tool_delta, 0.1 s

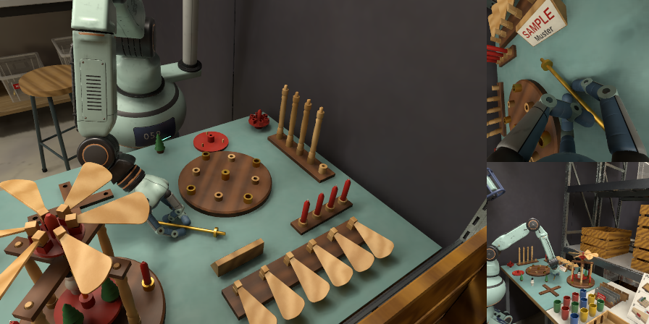R -112 615 536, 69 71 -16, -69 71 14, 25, tips 0 29 102, 15 7 146, -15 7 146. Base. Camera 1432, 2 62 78, 100 -4 0

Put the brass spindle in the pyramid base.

R500500501500500500503t500500500i501503501m499505501 B500500500
